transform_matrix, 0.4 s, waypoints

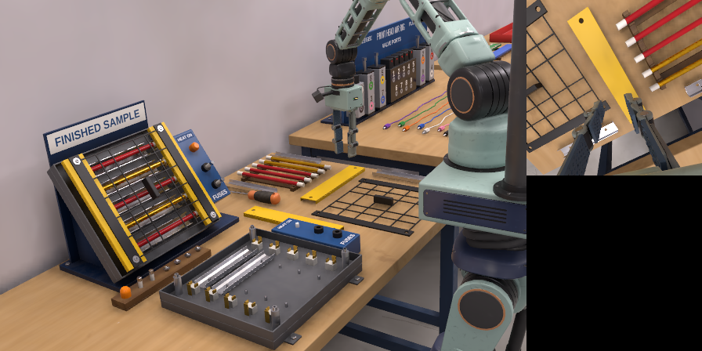R 504 -295 106, 0 0 -100, 95 -30 0, 39. Base. Camera -342 1268 714, 55 -75 -36, -82 -56 -8
matrix: 0.300 0.954 -0.001 0.504 0.954 -0.300 0.000 -0.295 0.000 -0.001 -1.000 0.106; gripper: 0.039
base: 0.000 0.000 0.000

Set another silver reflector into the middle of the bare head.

matrix: 0.301 0.954 -0.001 0.504 0.954 -0.301 0.000 -0.295 -0.001 -0.001 -1.000 0.106
base: 0.009 -0.046 -0.025
